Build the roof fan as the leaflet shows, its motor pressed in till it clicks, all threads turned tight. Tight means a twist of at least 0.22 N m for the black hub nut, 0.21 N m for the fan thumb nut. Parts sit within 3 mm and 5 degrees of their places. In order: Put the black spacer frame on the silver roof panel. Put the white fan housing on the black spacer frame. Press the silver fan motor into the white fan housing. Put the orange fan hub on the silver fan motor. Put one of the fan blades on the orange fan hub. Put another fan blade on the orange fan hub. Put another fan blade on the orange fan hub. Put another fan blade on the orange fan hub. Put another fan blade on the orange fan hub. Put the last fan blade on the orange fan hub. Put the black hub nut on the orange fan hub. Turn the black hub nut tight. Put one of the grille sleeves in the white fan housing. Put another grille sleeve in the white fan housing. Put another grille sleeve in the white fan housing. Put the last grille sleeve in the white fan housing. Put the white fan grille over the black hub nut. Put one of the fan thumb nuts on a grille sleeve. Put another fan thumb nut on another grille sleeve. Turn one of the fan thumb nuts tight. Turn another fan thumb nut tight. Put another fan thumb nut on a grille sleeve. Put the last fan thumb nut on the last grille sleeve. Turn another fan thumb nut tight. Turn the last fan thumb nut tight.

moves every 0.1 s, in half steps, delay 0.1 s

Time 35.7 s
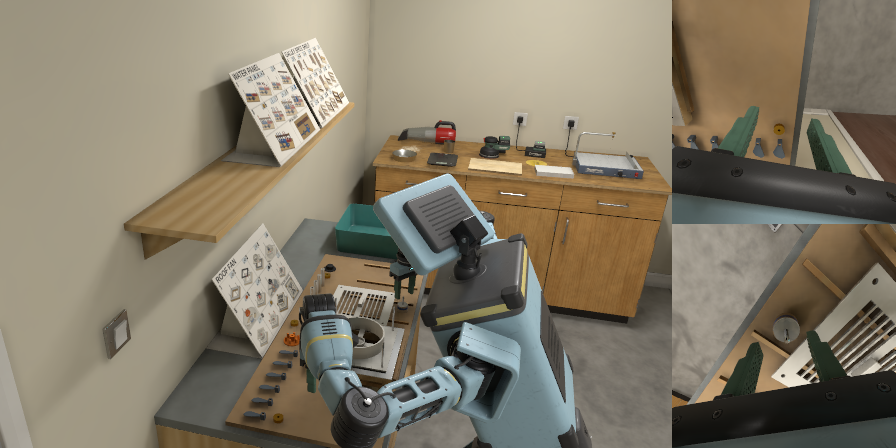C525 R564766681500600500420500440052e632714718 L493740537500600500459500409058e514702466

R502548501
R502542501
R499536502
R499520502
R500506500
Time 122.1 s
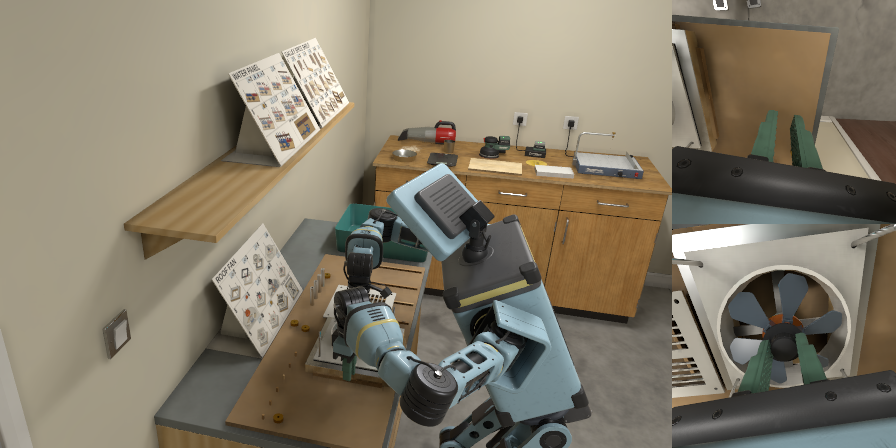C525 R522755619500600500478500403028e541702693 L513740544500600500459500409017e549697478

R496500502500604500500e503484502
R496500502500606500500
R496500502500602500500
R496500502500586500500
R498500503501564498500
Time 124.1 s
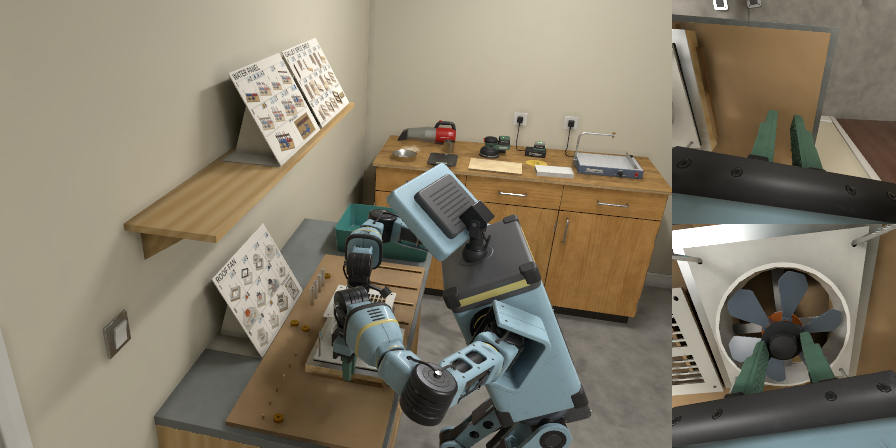C525 R521755619500600500499500400038e541703693 L513740544500600500459500409017e549697478

R501500503502390501500
R500500500499388502500e500504500
R500502500499388502500
R500500500500390500500
R500500500502390501500
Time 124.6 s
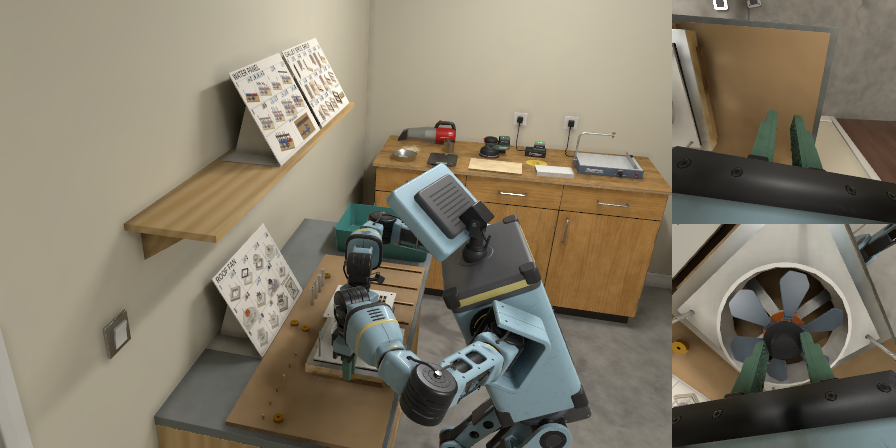C525 R521755619500600500585500448038e541705694 L513740544500600500459500409017e549697478

R500500500501390503500e500502500
R501500498499388502500
R500500500500388500500
R500502500500390500500e500502500
R500500500499390502500
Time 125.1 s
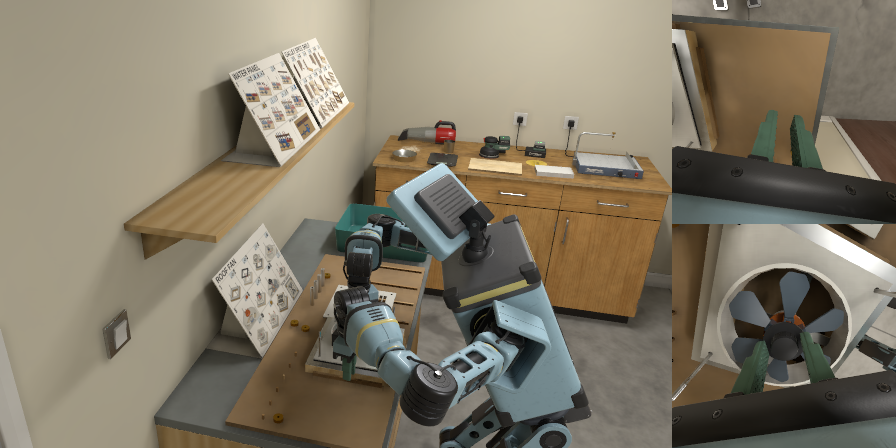C525 R521755619500600500589500547038e541707693 L513740544500600500459500409017e549697478

R500500500499390502500
R500500500502388501500
R500500500502388501500e498506496
R500500500499388502500
R500500500499390502500e501502503
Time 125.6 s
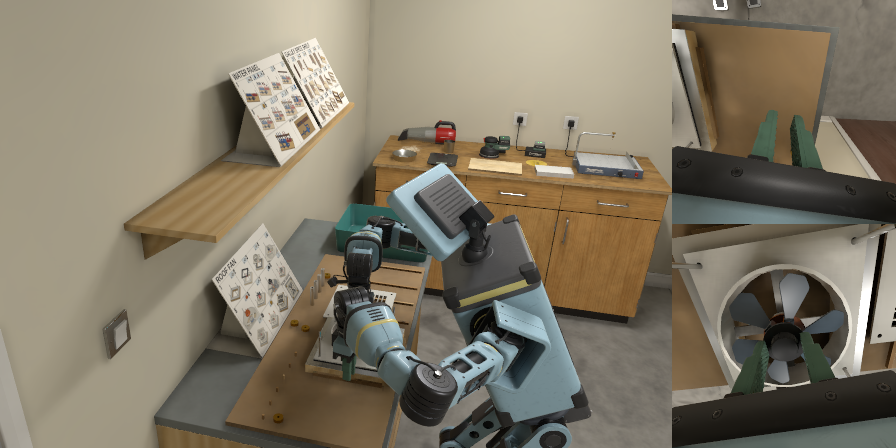C525 R521755619500600500505500600038e540709693 L513741544500600500459500409017e549697478

R500500500499390502500
R500500500500388500500
R500500500500392500500e500502500
R500500500500410500500
R502500501500432500500
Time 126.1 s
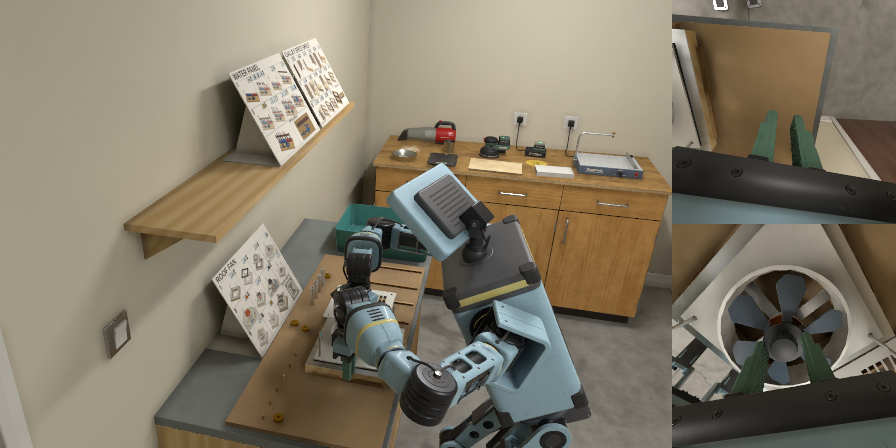C525 R521755619500600500419500558038e540710693 L513740544500600500459500409017e549697478

R500500500500462500500
R500500500
hold
hold
R500500500500526500462
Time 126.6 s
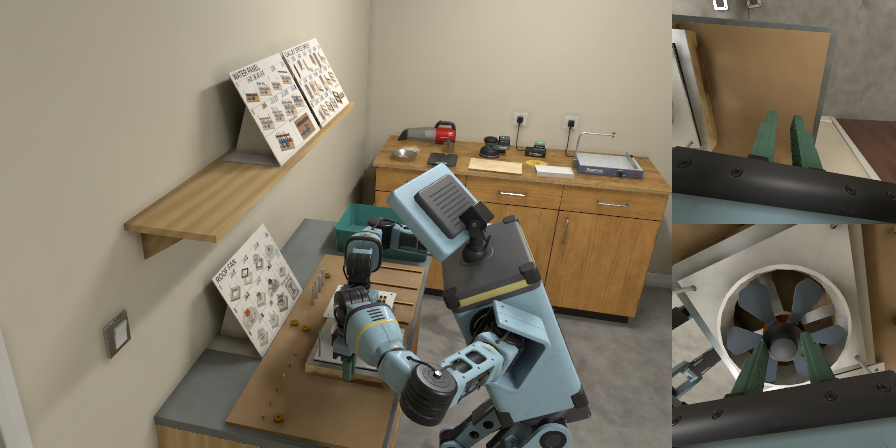C525 R521755619500600500407500537038e540710693 L513740544500600500459500409017e549697478

R500500500500554500500
R500500500500582500500e500494500
R500500500500600500500
R500500500500608500500
R500500500501610498500e502490501
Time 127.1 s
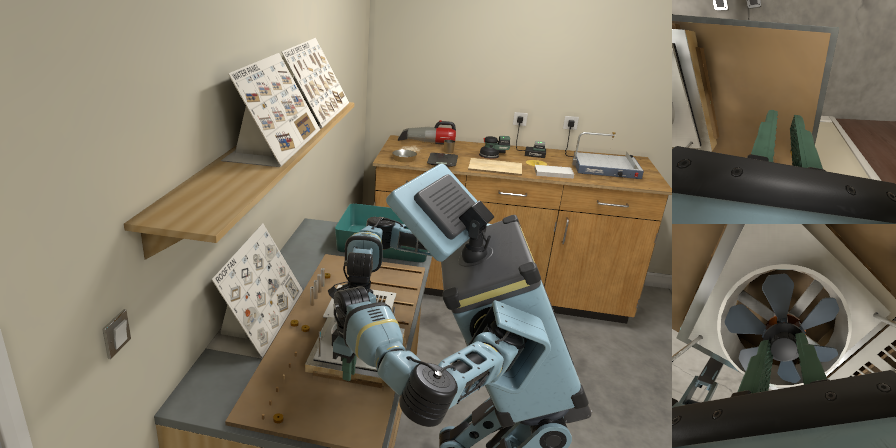C525 R521755619500600500450500586029e540710693 L513740544500600500459500409017e549697478

R500500500501612498500
R500500500500612500500
R500500500500612500500
R500500500499610497500e500494500
R500500500499610497500
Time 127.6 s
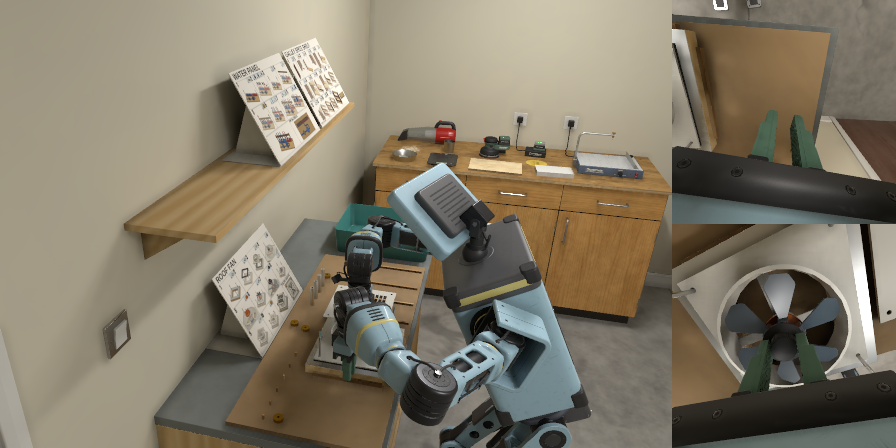C525 R521755619500600500549500587029e541708693 L513740544500600500459500409017e549696478

R500500500500612500500
R498500499500612500500e500494500
R498500499501612498500
R498500499501612498500e500492500
R498500499498610499500
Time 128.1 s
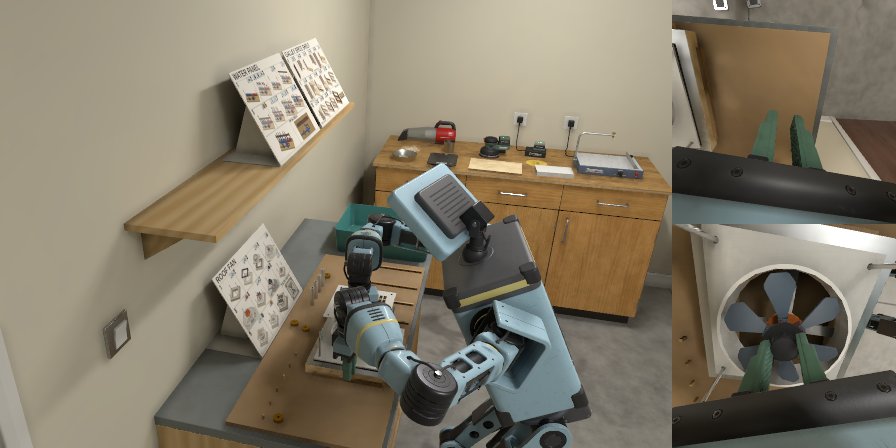C525 R521755619500600500600500502029e541707693 L513740544500600500459500409017e549697478

R498500499498610499500
R498500499499612497500e501490498
R498500499499612497500
R498500499499612497500
R498500499498612499500e502490501
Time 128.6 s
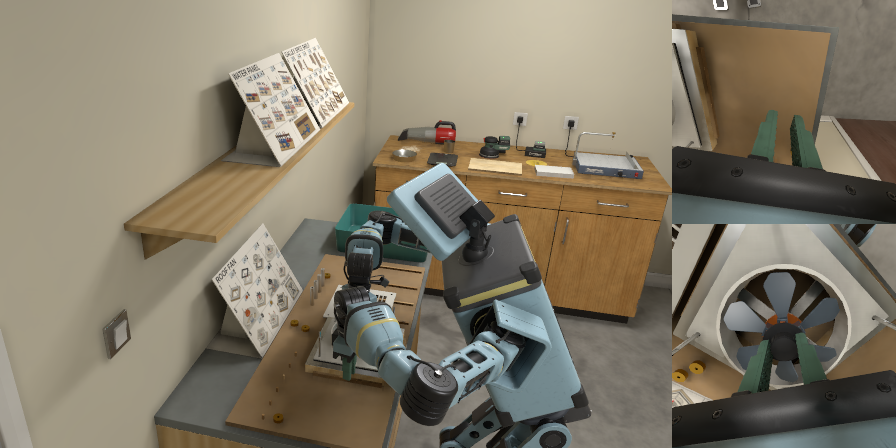C525 R522755619500600500554500416029e541705693 L513740544500600500459500409017e549696478

R498500499498612499500
R497500501498610499500
R497500501498610499500
R497500501500612500500e502488501
R497500501500612500500
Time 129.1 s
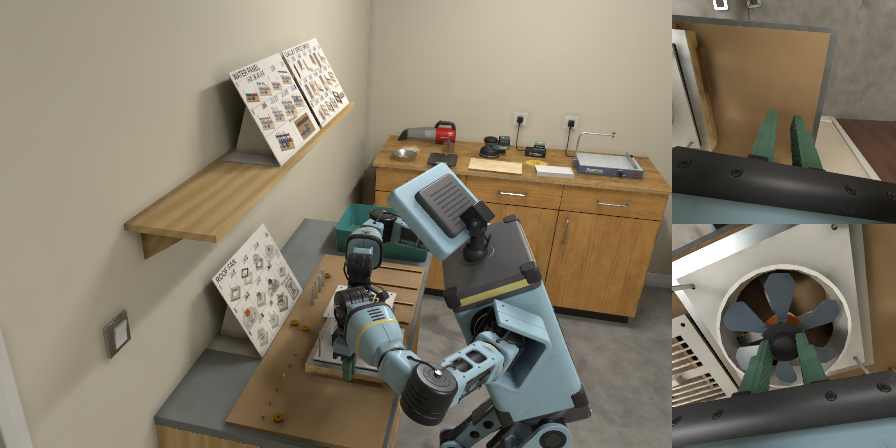C525 R522756619500600500455500411029e541703693 L513740544500600500459500409017e549696478

R497500501500612500500
R497500501500608500500e501488498
R497500501500592500500
R497500501500568500500
R497500501500538500500
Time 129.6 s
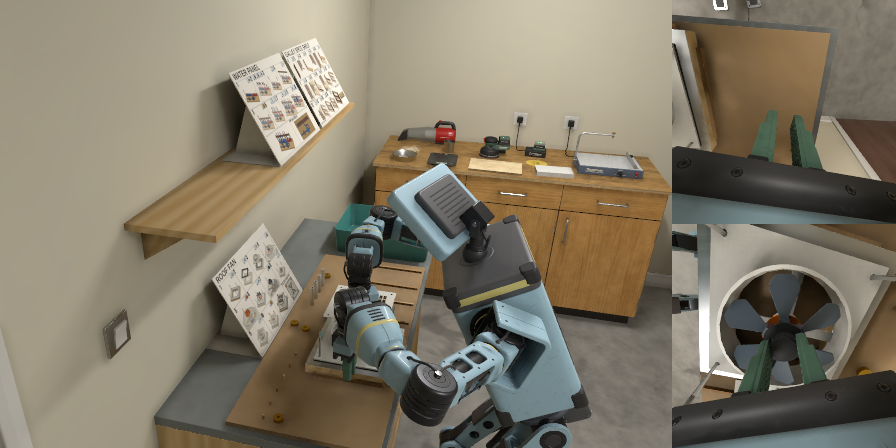C525 R522756619500600500401500483029e541700693 L513740544500600500459500409017e549697478

hold
hold
hold
R497500501500474500510
R499500502500446500500
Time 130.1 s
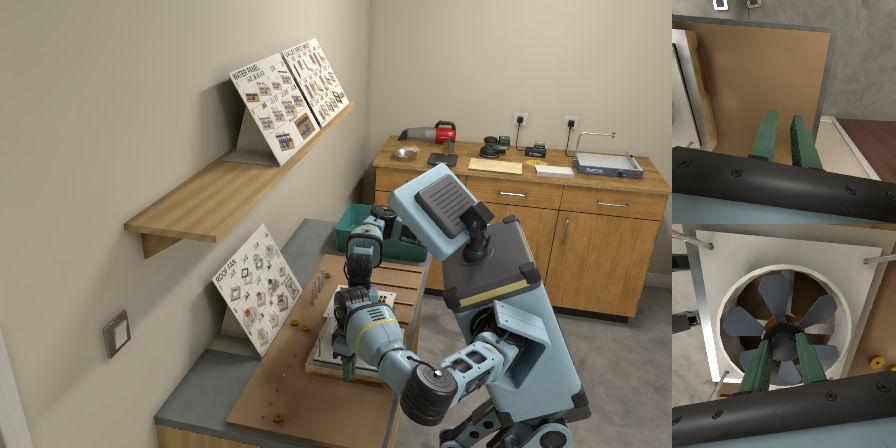C525 R522756619500600500400500492029e541700693 L513740544500600500459500409017e549697478

R499500502500418500500e501502503
R500500500500398500500
R500500500499390502500
R501502498499388502500
R500500500500390500500e498508499
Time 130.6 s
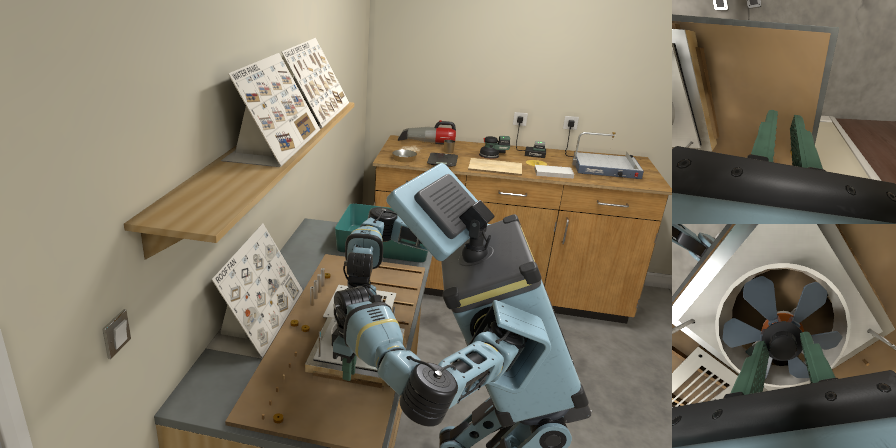C525 R521756619500600500441500420039e541702693 L513740544500600500459500409017e549697478

R500500500500390500500
R500500500502388501500
R500500500501388503500e500502500
R500500500499390502500
R500500500500390500500
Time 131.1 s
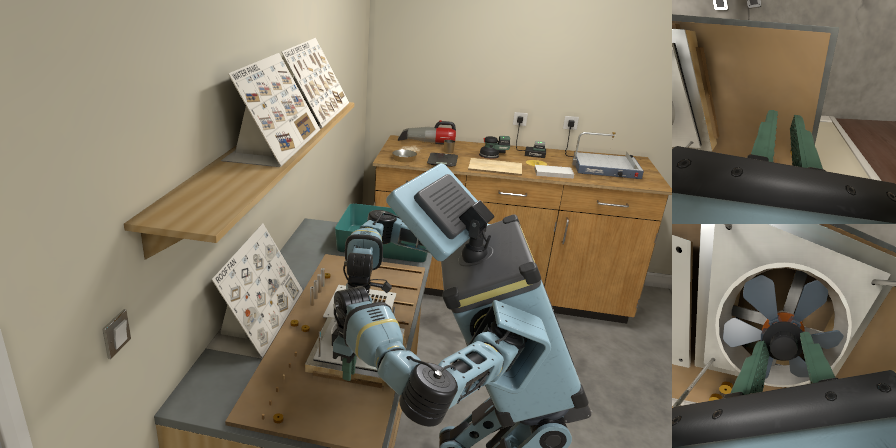C525 R521756619500600500539500408039e541704693 L513740544500600500459500409017e549697478

R500502500502388501500
R500500500501388503500e500502500
R502500501500390500500
R500500500500390500500
R500502500500388500500
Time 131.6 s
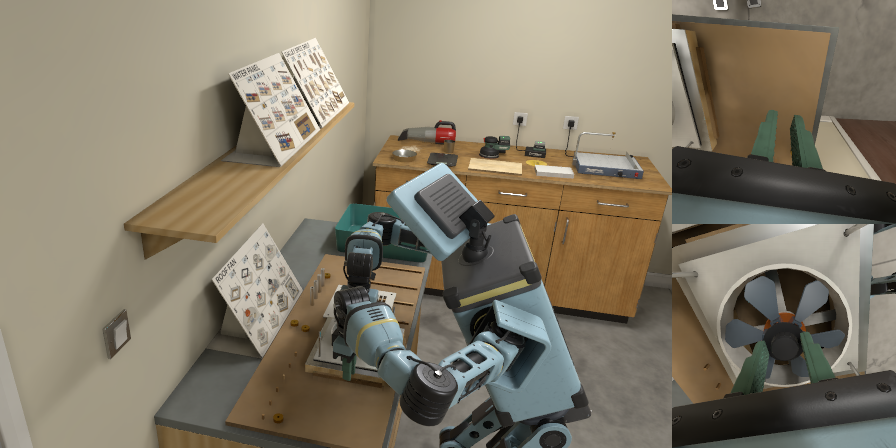C525 R521756619500600500599500486039e541706693 L513740544500600500459500409017e549697478

R500500500499388502500e500502500
R500500500499390502500
R500500500501390503500
R500500500501388503500
R500500500500388500500e500500500
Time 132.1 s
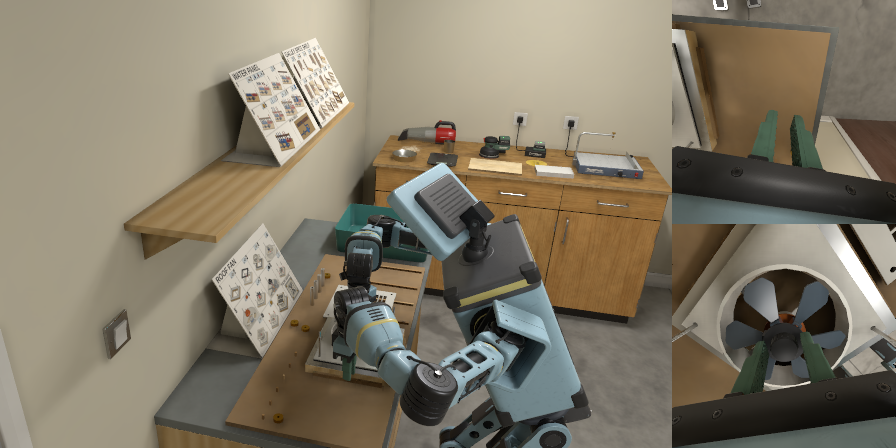C525 R521756619500600500563500578039e541708693 L513740544500600500459500409017e549697478

R500500500500388500500
R500500500499390502500
R501500498499390502500
R500498500499388502500e500498500
R500500500502388501500
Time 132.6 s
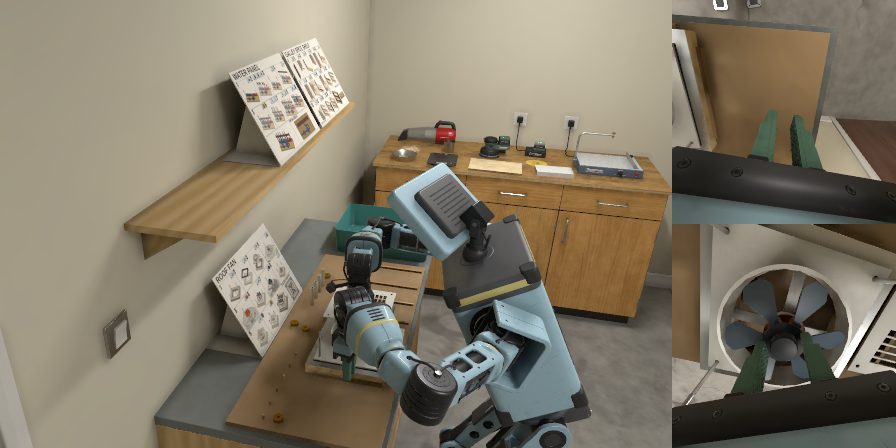C525 R521756619500600500465500594039e540710693 L513740544500600500459500409017e549697478

R500500500502392501500
R500500500500410500500
R500502500500432500500
R500502500500464500500
R500500500500488500500
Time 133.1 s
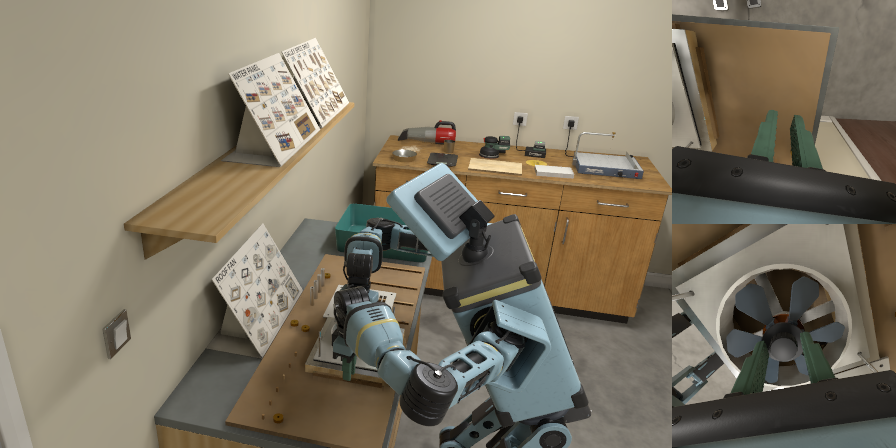C525 R521756619500600501408500539039e540710693 L513740544500600500459500409017e549697478

hold
hold
R500500500500526500461e501492503
R500500500500554500500
R500500500500580500500
